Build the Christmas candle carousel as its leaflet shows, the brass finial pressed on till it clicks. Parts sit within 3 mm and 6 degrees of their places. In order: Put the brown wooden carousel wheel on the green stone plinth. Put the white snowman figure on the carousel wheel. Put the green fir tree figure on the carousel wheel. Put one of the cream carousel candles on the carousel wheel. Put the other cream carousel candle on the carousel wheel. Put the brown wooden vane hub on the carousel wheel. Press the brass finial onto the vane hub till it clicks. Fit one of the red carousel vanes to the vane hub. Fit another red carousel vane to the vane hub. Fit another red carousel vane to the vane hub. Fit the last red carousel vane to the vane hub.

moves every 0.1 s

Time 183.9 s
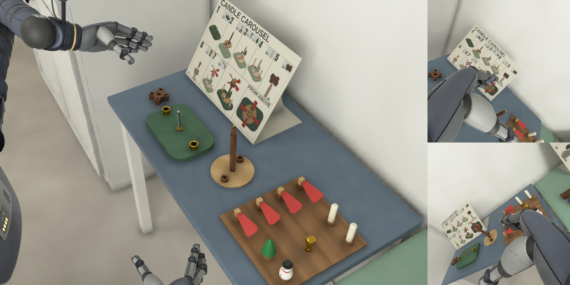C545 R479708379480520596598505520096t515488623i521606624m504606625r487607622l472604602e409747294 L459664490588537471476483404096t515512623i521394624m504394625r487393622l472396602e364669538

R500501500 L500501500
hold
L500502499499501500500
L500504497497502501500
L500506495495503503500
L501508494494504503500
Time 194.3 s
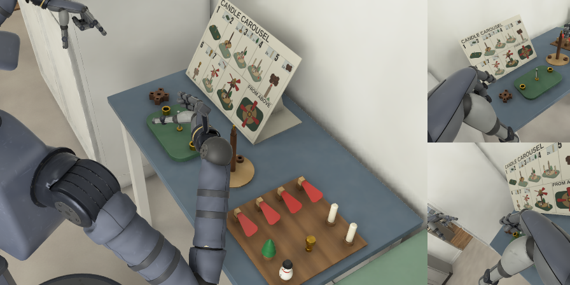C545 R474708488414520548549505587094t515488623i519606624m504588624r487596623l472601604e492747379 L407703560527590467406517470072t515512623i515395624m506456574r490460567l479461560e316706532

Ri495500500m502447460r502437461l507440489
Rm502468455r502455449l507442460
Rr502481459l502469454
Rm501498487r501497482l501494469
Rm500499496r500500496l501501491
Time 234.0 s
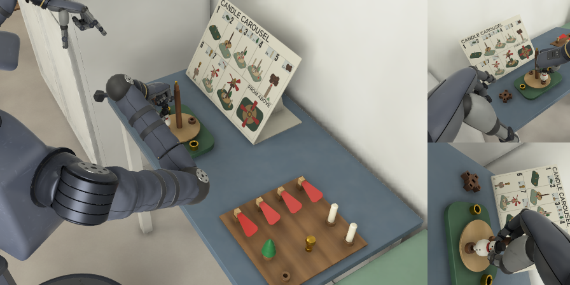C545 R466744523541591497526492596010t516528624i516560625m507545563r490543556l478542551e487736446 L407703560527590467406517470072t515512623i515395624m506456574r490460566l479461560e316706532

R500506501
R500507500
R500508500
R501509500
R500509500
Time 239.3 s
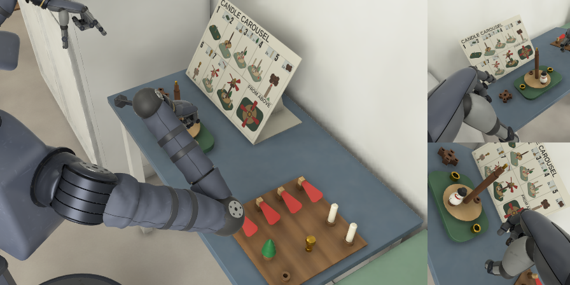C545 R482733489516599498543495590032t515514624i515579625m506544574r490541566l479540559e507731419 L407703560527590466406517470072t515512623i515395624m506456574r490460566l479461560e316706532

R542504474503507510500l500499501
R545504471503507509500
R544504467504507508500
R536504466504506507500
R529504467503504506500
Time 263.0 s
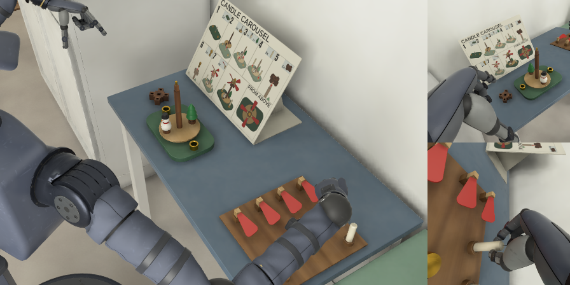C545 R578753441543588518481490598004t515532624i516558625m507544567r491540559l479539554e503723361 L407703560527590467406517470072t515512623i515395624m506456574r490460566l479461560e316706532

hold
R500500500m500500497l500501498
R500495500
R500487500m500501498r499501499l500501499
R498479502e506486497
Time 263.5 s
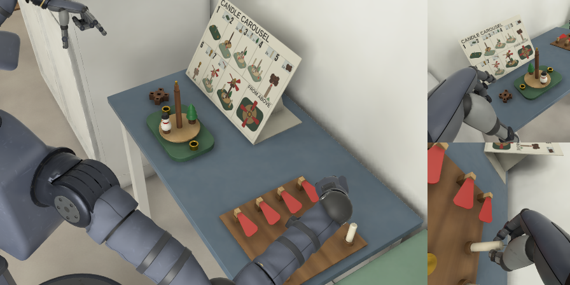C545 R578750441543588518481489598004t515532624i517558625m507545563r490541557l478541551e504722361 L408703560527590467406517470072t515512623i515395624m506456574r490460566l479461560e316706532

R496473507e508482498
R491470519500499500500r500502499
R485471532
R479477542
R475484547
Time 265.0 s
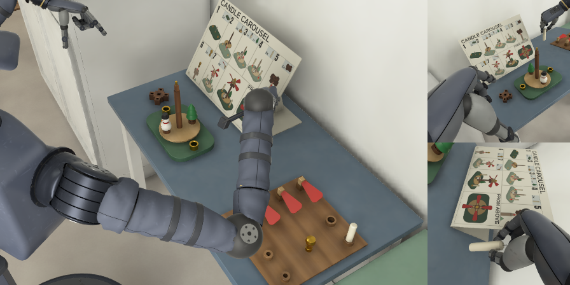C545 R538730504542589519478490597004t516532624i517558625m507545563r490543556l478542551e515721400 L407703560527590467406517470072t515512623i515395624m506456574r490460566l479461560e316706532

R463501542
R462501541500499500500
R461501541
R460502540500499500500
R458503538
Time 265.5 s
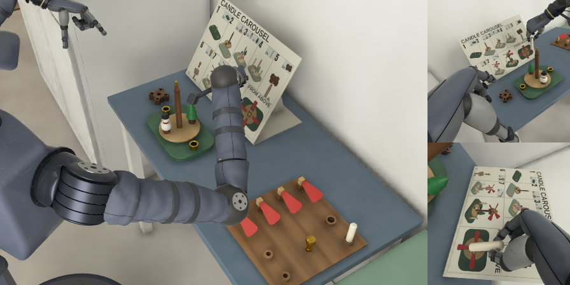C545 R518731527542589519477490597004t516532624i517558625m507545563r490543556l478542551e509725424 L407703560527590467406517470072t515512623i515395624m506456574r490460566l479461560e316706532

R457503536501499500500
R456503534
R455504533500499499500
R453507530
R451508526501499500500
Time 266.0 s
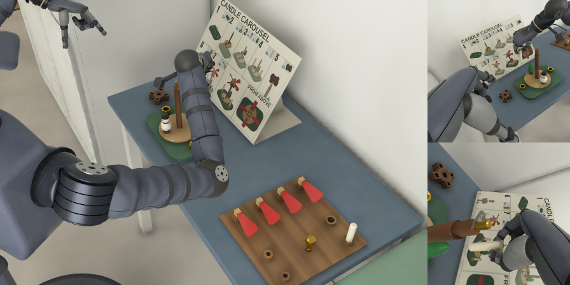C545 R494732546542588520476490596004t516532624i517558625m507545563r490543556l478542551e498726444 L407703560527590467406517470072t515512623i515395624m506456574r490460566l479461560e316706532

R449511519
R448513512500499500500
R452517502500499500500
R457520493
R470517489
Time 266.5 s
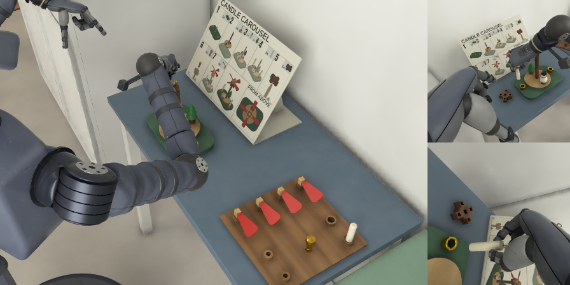C545 R468740551542588521474489596004t516532624i517558625m507545563r490543556l478542551e486732452 L407703561527590466406517470072t515512623i515395624m506456574r490460566l479461560e316706532

R483512489
R493507494
hold
R500501500t503512497
hold
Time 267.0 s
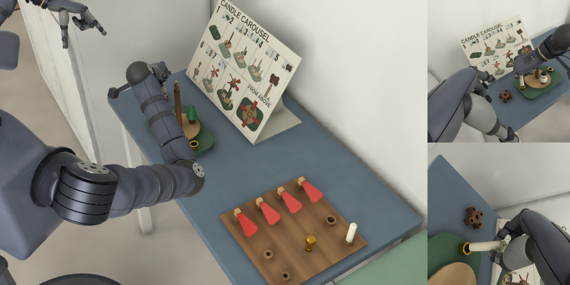C545 R463743548542588521474489596004t516532624i517558625m507545563r490543556l478542551e484735450 L407703560527590466406517470072t515512623i515395624m506456574r490460566l479461560e316706532

hold
hold
hold
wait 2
Rt500512496
hold
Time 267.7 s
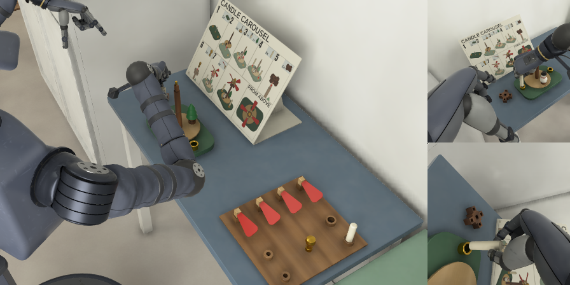C545 R463743548542588521474489596005t517532624i517558625m507545563r490543556l478542551e484735450 L407703560527590466406517470072t515512623i515395624m506456574r490460566l479461560e316706532

hold
hold
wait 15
R502503500499500499500
R503505500498500499500
R502506500498500499500
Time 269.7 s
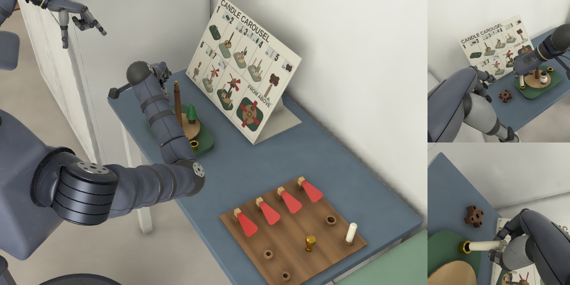C545 R464744548543588520474491596004t517532624i517558625m507545563r490543556l478542551e484734450 L407703560527590467406517470072t515512623i515395624m506456574r490460566l479461560e316706532

R501507500
R500507500
R500507500
R500508500
R500510500
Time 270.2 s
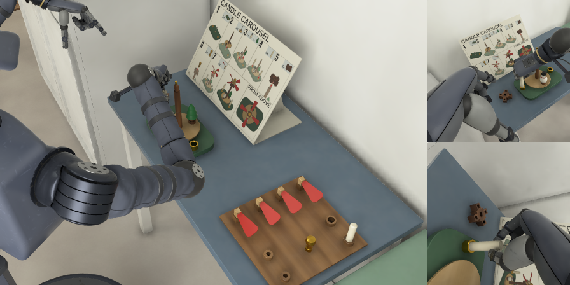C545 R464747548543588519474492596004t517532624i517558625m507545563r490543556l478542551e484735450 L407703560527590467406517470072t515512623i515395624m506456574r490460566l479461560e316706532

R500510500
R500508500
R500505500
Rt499512497i501488496
hold
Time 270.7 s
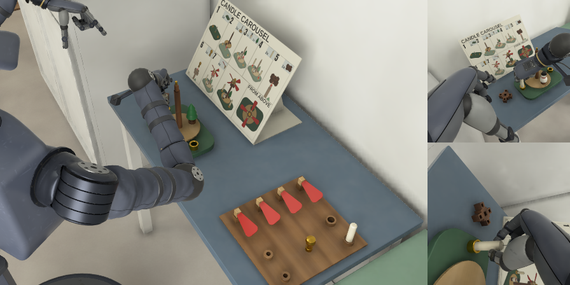C545 R464750548543588519474492596004t516532624i516558625m507545563r490543556l478542551e484737449 L407703560527590467406517470072t515512623i515395624m506456574r490460566l479461560e316706532

hold
hold
hold
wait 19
Rt502512496
hold
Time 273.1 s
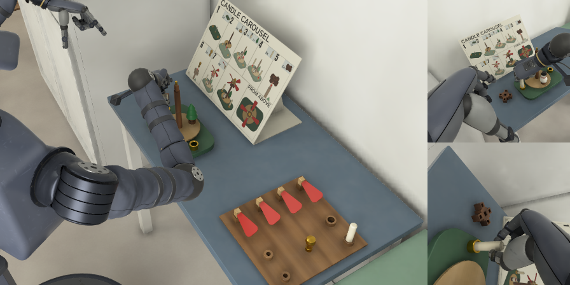C545 R464750548543588519474492596005t515532624i516558625m507545563r490543556l478542551e484737449 L407703560527590466406517470072t515512623i515395624m506456574r490460566l479461560e316706532

hold
hold
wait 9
Rt500508498i501492498
R501501499499500501500t500502500i500498500
Rt500499500i500501500
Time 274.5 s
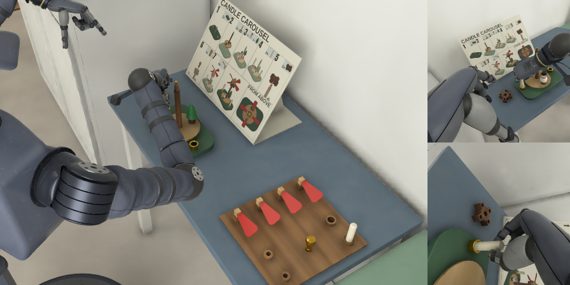C545 R464750548543589519474492596005t516532624i516559626m507545563r490543556l478542551e484737449 L407703560527590467406517470072t515512623i515395624m506456574r490460566l479461560e316706532

R500500500500500499500t500498500i500502500
R500495500t500497499i500503499
R500487500t500495500i499507500m500500501r500499501l500500501
R500480500t500487500i499514500m500499505r500498504
R500474499i500514500m500499504l501498505
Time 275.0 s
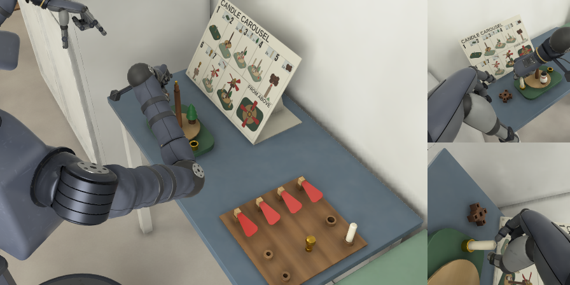C545 R465745548543588519474492596016t516525624i515567626m507545564r490542557l478542552e484734450 L407703560527590466406517470072t515512623i515395624m506456574r490460566l479461560e316706532

R500466499m500499507r500499507l500499503
R502459498m499500506r500499505l501497504
R506453494i500501500m499500506r500499504l501498503
R510450489m500500504r500500502e516468509
R517452483500501501500r500500502l500500502e525464502
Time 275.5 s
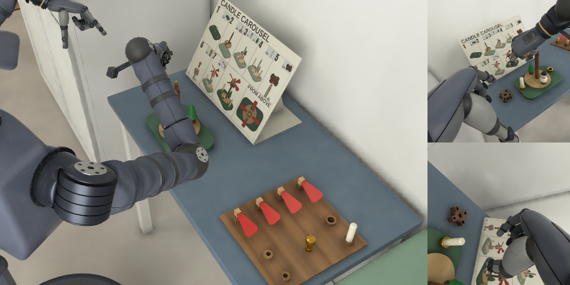C545 R467722546543588519474492596028t516517624i515577625m506544573r490540564l479538558e488723456 L407703561527590466406517470072t515512623i515395624m506456574r490460566l479461560e316706532

R524458477
R530467471500501500500
R534476467l500501501
R538486464500501500500
R540493463
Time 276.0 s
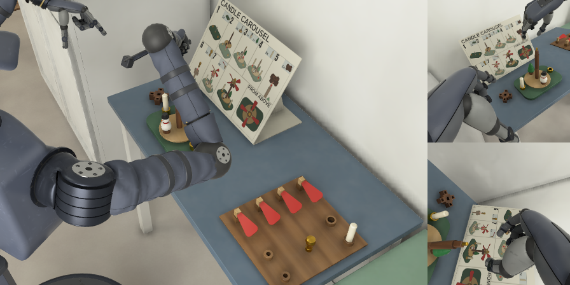C545 R483705530543588519475491597028t516517624i515576625m507544574r490540566l479539559e502716446 L407703560527590466406517470072t515512623i515395624m506456574r490460566l479461560e316706532

R540499462
R540503462500501500500
R539506462
R539508462
R539511462
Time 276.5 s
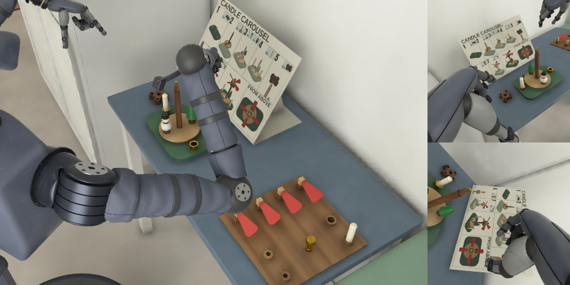C545 R504706509543588519476491597028t516517624i515576625m507544574r490540566l479539559e513719423 L407703560527590466406517470072t515512623i515395624m506456574r490460566l479461560e316706532

R539512462500501500500
R539513463
R538514463e502504452
R539516463499501501500e499503453
R539517463e497500452
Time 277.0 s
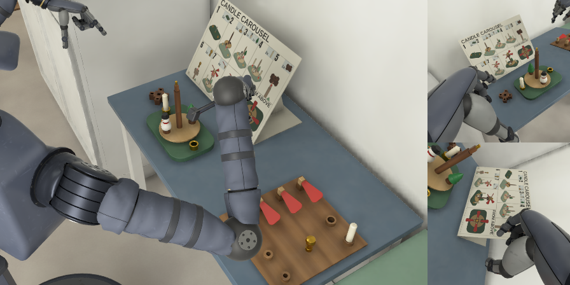C545 R524713488543588519477490597028t516517624i515576625m507544574r490540566l479539559e515721394 L407703560527590466406517470072t515512623i515395624m506456574r490460566l479461560e316706532

R538516463500501500500
R538516463
R538516463500501500500
R538517463e488507474
R538517463500501500500
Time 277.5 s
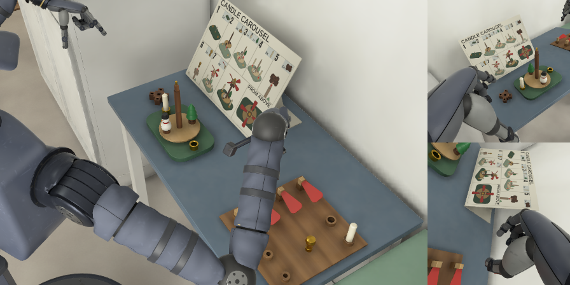C545 R543720470543588519478490597028t516517624i515576625m507544574r490540566l479539559e509722373 L407703560527590466406517470072t515512623i515395624m506456574r490460566l479461560e316706532

R538517463
R538517464499501500500
R538517464
R537518463500501500500
R537518463
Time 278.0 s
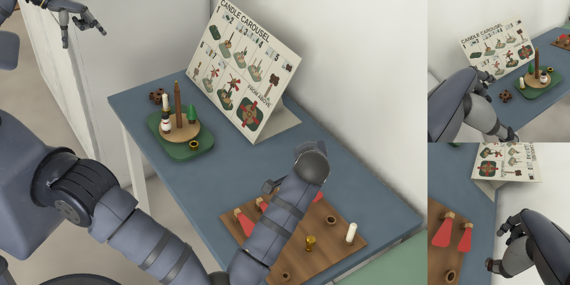C545 R563729450543588519479489597028t516517624i515576625m507544574r490540566l479539559e504728367 L407703560527590466406517470072t515512623i515395624m506456574r490460566l479461560e316706532

R537519464499501499500
R537520465499502499500
R534521467
R530521471
R521518480
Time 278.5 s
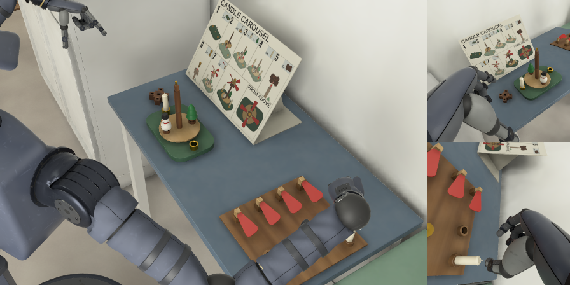C545 R584740429543588518481489598028t516517624i515576625m507544574r490540566l479539559e504727366 L407703560527590467406517470072t515512623i515395624m506456574r490460566l479461560e316706532

R511514489
R504508496
R501503499500500500500
hold
hold
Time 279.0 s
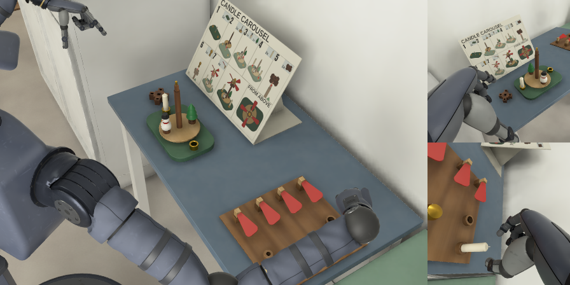C545 R587744426543588518481489598028t516517624i515576625m507544574r490540566l479539559e504727367 L407703560527590467406517470072t515512623i515395624m506456574r490460566l479461560e316706532

hold
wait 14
R500502500t500501500i500499500
R500505501t500505500i500495500
R501510501
R501516500i500495500
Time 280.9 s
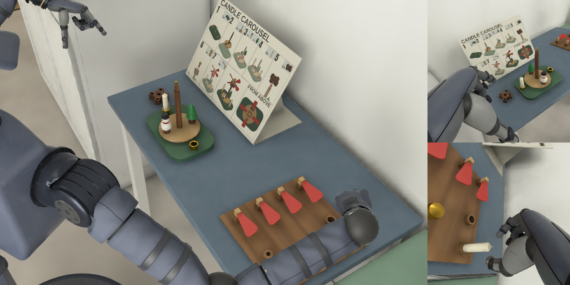C545 R587746426543588518481489598022t516521624i515572626m507544574r490540566l479539559e504728367 L407703560527590467406517470072t515512623i515395624m506456574r490460566l479461560e316706532

R500519500t500504500i500495500
R499518500t499504500i499495500
R500513500t499504500i499495500
R500508500t500504500i500494500
Rt500504500i501494500
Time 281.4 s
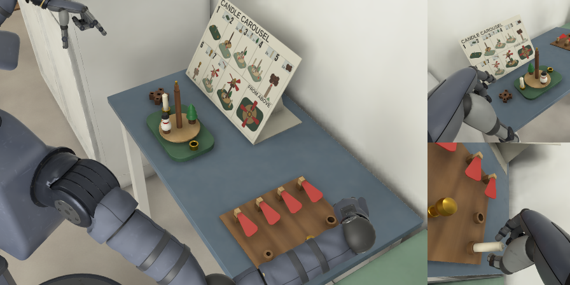C545 R587753426543588518481489598014t515526624i515566626m507544574r490540566l479539559e502730368 L407703560527590467406517470072t515512623i515395624m506456574r490460566l479461560e316706532

Rt500504500i501494500
Rt500504500i501494500
Rt500505500i501494500
Rt500505500i501494500
Rt500502499i500497499
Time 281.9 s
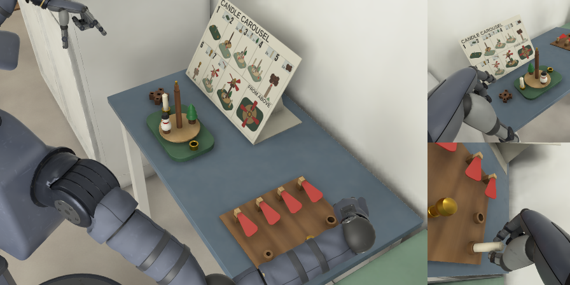C545 R587753426543588518481489598006t515530625i516559626m507544574r490540566l479539559e502731368 L407703560527590467406517470072t515512623i515395624m506456574r490460566l479461560e316706532

Rt501506498i501493497m500500499r500500499l500500499
Rt501511496i501489495m500500497r500500497l501500497
Rt501512497i502489496
Rt501512497m500500497r500500497
Rm500500497r500500497l501500498
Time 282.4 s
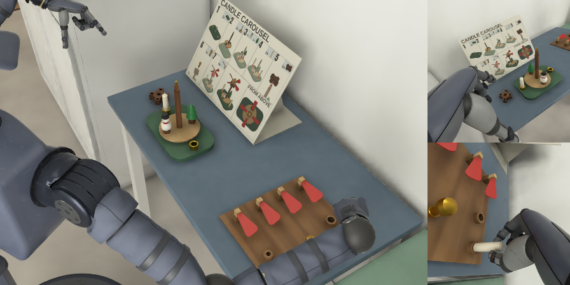C545 R587753426543588518481489598005t515531624i516557625m507544571r490540562l479539556e502731368 L407703560527590467406517470072t515512623i515395624m506456574r490460566l479461560e316706532

Rm500500497l500500498
R500500500i501489496m500500497r500500497l500500498
R500494500m500500497r500500497l500500498
R500487500
R497480502m500500497r500501498l500501498
R492476506
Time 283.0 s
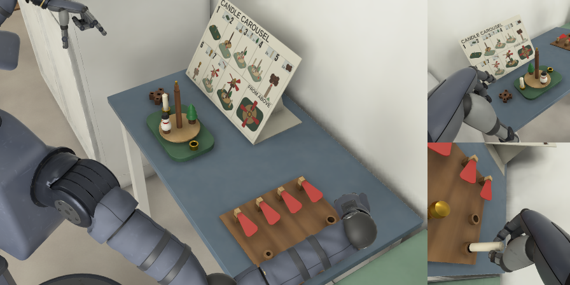C545 R586748427543588518481489598005t515531624i516557625m507544566r491540558l479539553e503729368 L408703560527590467406517470072t515512623i515395624m506456574r490460566l479461560e316706532

R480477515m500500497
R469481524m500501498r499501499l500501499
R461486531500499500500
R459489533
R457493534500499501500r500501499l500501499
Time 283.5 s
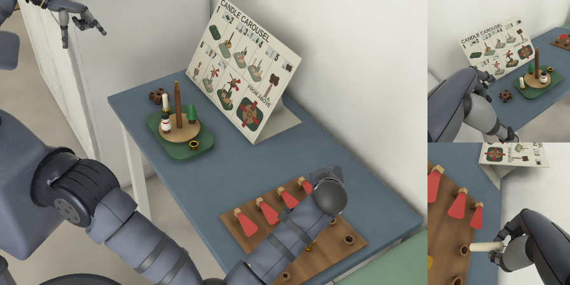C545 R570738440544588518480490598005t515531624i516557625m507545563r490541557l478541552e500731366 L407703560527590467406517470072t515512623i515395624m506456574r490460566l479461560e316706532

R457494534
R457496534501498500500
R457496534
R457497534
R457497534500499501500
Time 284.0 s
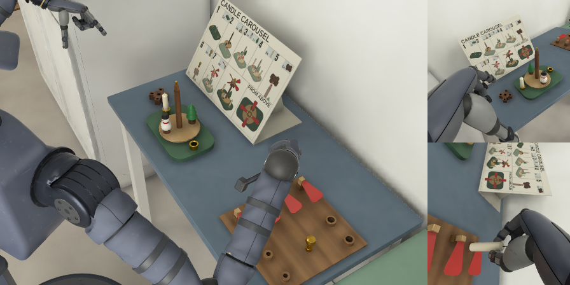C545 R549735457543588519479490597005t515531624i516557625m507545563r490542556l478542551e500734368 L407703560527590467406517470072t515512623i515395624m506456574r490460566l479461560e316706532

R457498535
R457498534500499500500
R456498534501498500500
R456498534e509503529
R457500534e506507536
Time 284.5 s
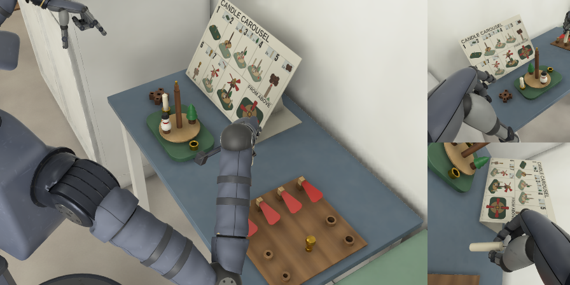C545 R526733476543588520477490597005t515531624i516557625m507545563r490542556l478542551e504734378 L407703560527590467406517470072t515512623i515395624m506456574r490460566l479461560e316706532

R457500535500499500500e503509542
R456501535e500510545
R456502534e496511547
R457505534501498501500e491512547
R458508533e486512545
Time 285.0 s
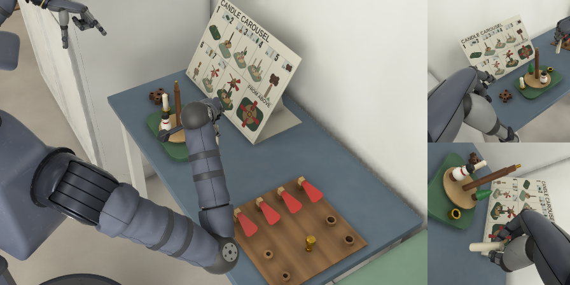C545 R501734497542588520475489596005t515531624i516557625m507545563r490542556l478542551e503740402 L407703560527590467406517470072t515512623i515395624m506456574r490460566l479461560e316706532

R462514530500499500500
R468519525
R479520516
R491517507
R498510501
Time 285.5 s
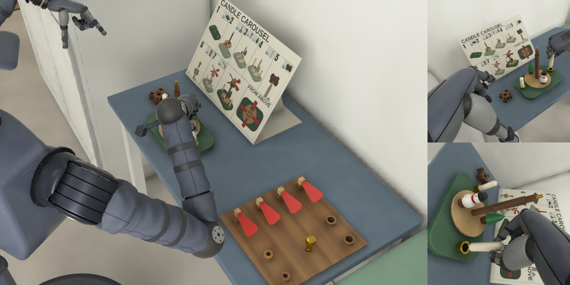C545 R487742508542588520475490596005t515531624i516557625m507545563r490542556l478542551e496746413 L407703561527590467406517470072t515512623i515395624m506456574r490460566l479461560e316706532

hold
R500501500
hold
hold
hold
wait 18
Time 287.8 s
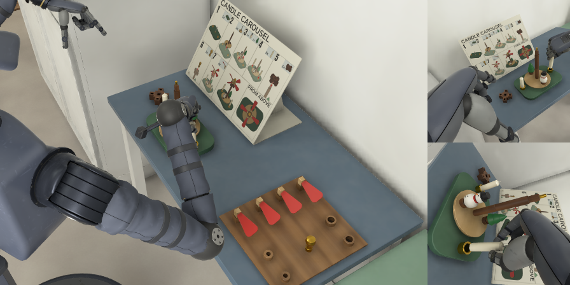C545 R487743508542588521474489596005t515531624i516557625m507545563r490542556l478542551e496746413 L407703560527590467406517470072t515512623i515395624m506456574r490460566l479461560e316706532

R500504500499499500500
R501506501498499500500
R501507501498500500500
R500507501
R500507501499500500500
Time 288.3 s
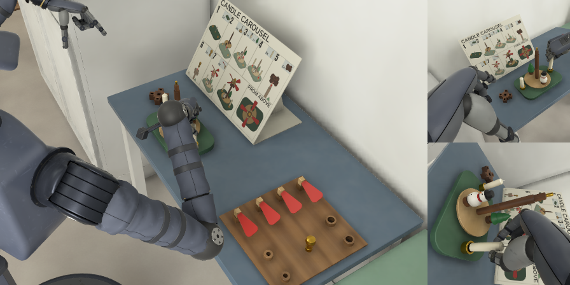C545 R487746509542589519474492596005t515531624i516557625m507545563r490542556l478542551e495746413 L407703560527590467406517470072t515512623i515395624m506456574r490460566l479461560e316706532

R500507500
R500508500
R500510499
R500510499
R500509500
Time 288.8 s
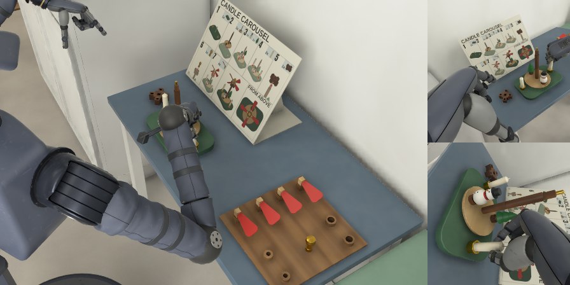C545 R487750509542589519474492596005t515531624i516557625m507545563r490542556l478542551e495748411 L407703560527590467406517470072t515512623i515395624m506456574r490460566l479461560e316706532

hold
hold
hold
hold
hold
hold
hold
hold
hold
hold
hold
hold
hold
hold
hold
hold
hold
hold
hold
hold
hold
hold
hold
hold
hold
hold
hold
hold
hold
Ri502490497r500501500
hold
hold
hold
hold
hold
hold
hold
hold
hold
hold
hold
hold
hold
Rt502512497
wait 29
Rt503511496
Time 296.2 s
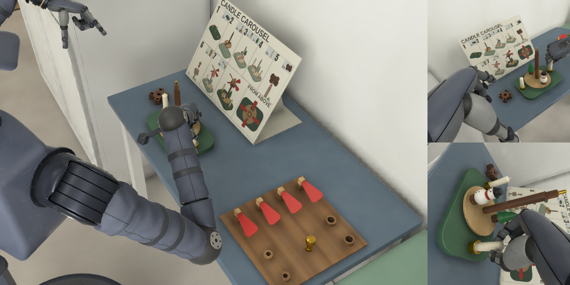C545 R487750509542589519474492596005t515532624i516558626m507545563r490543556l478542551e494748411 L407703560527590467406517470072t515512623i515395624m506456574r490460566l479461560e316706532

hold
hold
hold
hold
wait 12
Rt501511497i501489496
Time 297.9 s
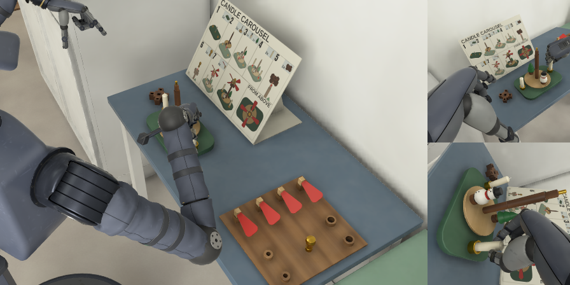C545 R487750509542589519474492596005t516532624i516558626m507545563r490543556l478542551e494748411 L407703560527590467406517470072t515512623i515395624m506456574r490460566l479461560e316706532

Rt501506499i501493498 L501503500t500495502i500507502
Rt500501500i500499500 L504509501500498500500
Rt500499500i500501500 L508516502500495501500t500496501
Rt500498500i500503500 L512524502499490502500t500497501i500503501
R500499500t500497500i500504500 L516531503499486502500t500491502i500509502m500500498r500500499l500500499
